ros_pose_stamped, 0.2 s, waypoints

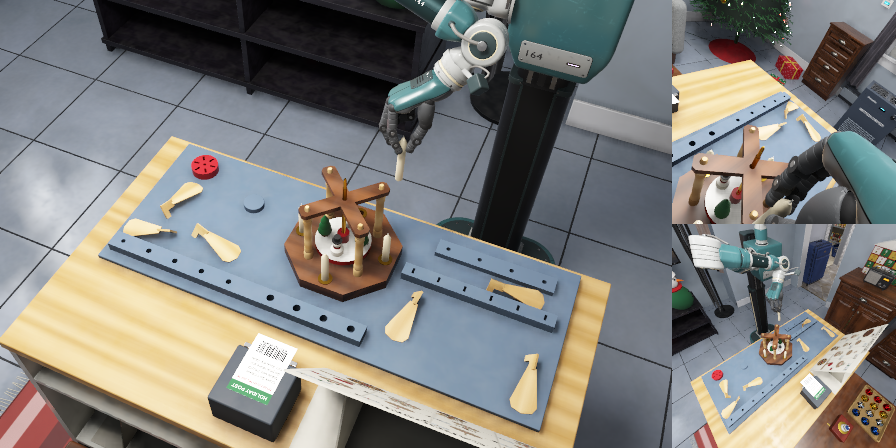R 421 -172 1082, 23 2 -97, 35 -94 6, 5, tips 15 36 124, 24 55 125, 6 57 126, -10 42 56, -22 42 51. Base. Camera 1282 65 1948, -58 -25 -78, -40 92 1
pose: {position: {x: 0.4207, y: -0.1723, z: 1.0821}, orientation: {x: 0.977, y: 0.178, z: 0.117, w: 0.010}}
gripper: {position: 0.0048}
thumb: {thumb_x: 0.0153, thumb_y: 0.0365, thumb_z: 0.1245}
index: {index_x: 0.0236, index_y: 0.0553, index_z: 0.1254}
middle: {middle_x: 0.0059, middle_y: 0.0571, middle_z: 0.1256}
ring: {ring_x: -0.0100, ring_y: 0.0422, ring_z: 0.0560}
little: {little_x: -0.0218, little_y: 0.0420, little_z: 0.0509}
base: {forward: 0.0000, left: 0.0000, turn_left: 0.000}

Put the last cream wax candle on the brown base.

pose: {position: {x: 0.3896, y: -0.1986, z: 1.0498}, orientation: {x: 0.983, y: 0.144, z: 0.110, w: 0.016}}
gripper: {position: 0.0000}
thumb: {thumb_x: 0.0162, thumb_y: 0.0511, thumb_z: 0.1196}
index: {index_x: 0.0226, index_y: 0.0487, index_z: 0.1228}
middle: {middle_x: 0.0057, middle_y: 0.0492, middle_z: 0.1217}
ring: {ring_x: -0.0105, ring_y: 0.0418, ring_z: 0.0566}
little: {little_x: -0.0214, little_y: 0.0420, little_z: 0.0509}
base: {forward: -0.0001, left: 0.0001, turn_left: 0.000}
